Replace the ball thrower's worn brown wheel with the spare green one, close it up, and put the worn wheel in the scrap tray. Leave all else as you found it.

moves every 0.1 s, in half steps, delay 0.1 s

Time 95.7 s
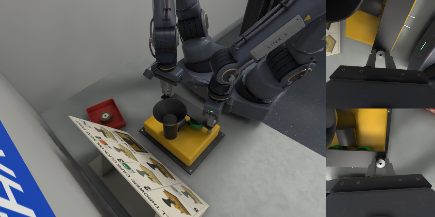C549 R497633384500600500426500567023e498519439 L534633348500600501558500582023e590519353

R502502502500614500500 L504500501500614500500
R504502501500616500500 L504500501500616500500e502504488
R504502501500616500500 L504500501498616500500
R504502501500614500500 L502500502498614500500
R504502501500612500500 L502500502500612500500
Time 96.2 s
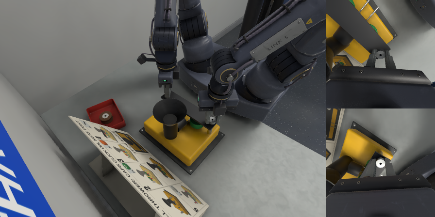C549 R497633384500600500522500598023e504517437 L534633348500600500600500490023e591520349

R504502501500614500500 L502500502500614500500
R504502501500606500515 L502500502500604500515
R504502501500570500513 L502500502500568500513
hold
L502500502500504500500
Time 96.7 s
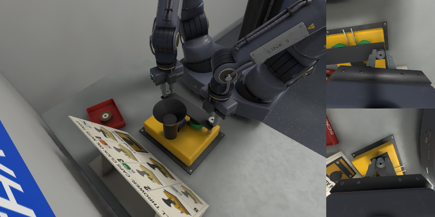C549 R497633384500600500590500543023e511516434 L535633348500600500553500415023e593522344

hold
hold
R500498502500494500500 L500498500500492500500
R500498502500454500500 L500498502500452500500
R500498502500412500500 L502500502500412500500
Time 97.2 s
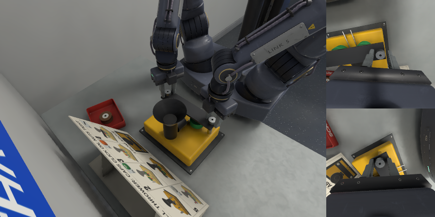C549 R497634384500600500590500543036e511516434 L535633348500600500553500415036e593522344

R500500502500390500500 L500500502500390500500
R500500502500386500500 L500498502500386500500
R500498502500388498500 L500498502500388500500
R502498502500388498500 L502500502500388500500
R502500502500386500500 L502500502500386500500
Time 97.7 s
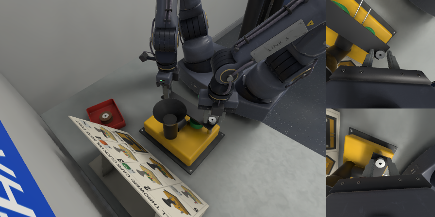C549 R497634384500600500519500598036e504517437 L535633348500600500600500493036e591520348

R502500502500388500500 L502498502500388500500
R500498502500388500500 L502498502500386498500
R500498500500388500500 L500500502500386498500
R500500502500386500500 L500500502500386500500e487494524
R500500502500386500500 L500500502500388500500
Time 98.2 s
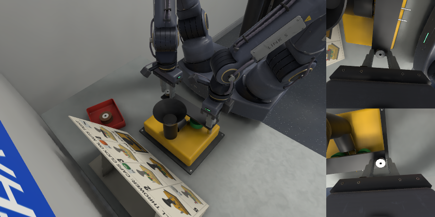C549 R497634384500600500424500565036e498519439 L535633348500600500555499583036e589519353

R502498502500388500500 L500498502500390500500
R502498500500388500500 L502498502500388500500
R502500500500386500500 L502498502500384500500
R500500502500388500500 L502500502500388500500
R501500504500388500500 L500500502500388500500
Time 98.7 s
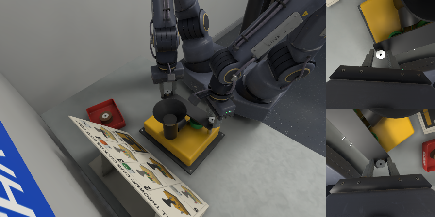C549 R497634384500600500406500467036e492521440 L535633348500600500456500590036e587517359

R502500502500388500500 L500500502500388500500
R502500502500388500500 L502498502500388500500
R500498500500386500500 L502498500500386500500e483496535
R502498502500386500500 L502500502500384500500
R502498502500386500500 L500500502500386500500
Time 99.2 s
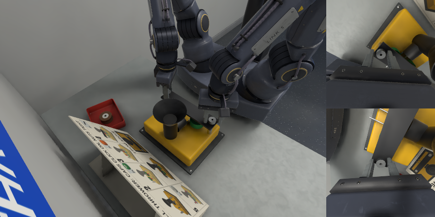C549 R497634384500600500481500402036e487524442 L535633348500600500400500507036e584516366

R502500502500388500500 L502498502500390500500
R500500500500386500500 L502498500500388500500
R500500500500386500500 L502500502500386500500
R502498502500394500464 L500500502500394500464
R502498502500430500500 L502500502500430500500
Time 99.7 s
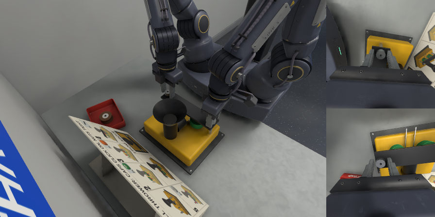C549 R497634384500600500576500435036e481527443 L535633348500600500445500416036e578516376

R502500502500464500500 L502498500500464500500
R502500500500488500500
L502498502500498500500
hold
hold
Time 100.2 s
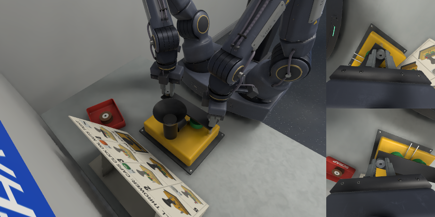C549 R497634384500600500594500465023e479528444 L535633348500600500477500403023e576516380

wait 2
R502500502500546500500 L502500502500546500500
R502500502500592500500 L502500502500592500500
R502500502500612500500 L502500502500614500500
R502500502500614500500 L502498502500614500500
R502500502500614500500 L503498504500614500500
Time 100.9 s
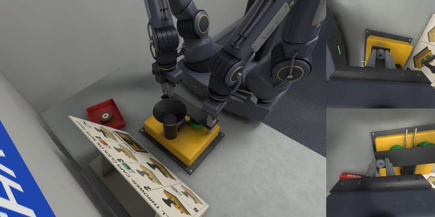C549 R497634384500600500563500422023e482526443 L535633348500600500430500428023e579515374

R502498502500614500500 L503498504500614500500
R502498502500614500500 L503498504500614500500
R502498502500614500500 L503498504500614500500
R502498502500612500500 L503498504500612500500
R502498502500612500500 L503498504500612500500
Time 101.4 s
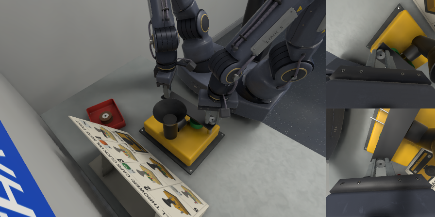C549 R497634384500600500463500407023e488523442 L534633348500600500403500525023e584516364

R502498502500612500500 L505498503500612500500
R503498504500612500500 L505498503500612500500
R503498504500612500500 L505498503500614500500
R503498504500612500500 L505498503500612500500
R503498504500612500500 L504498501500610500500
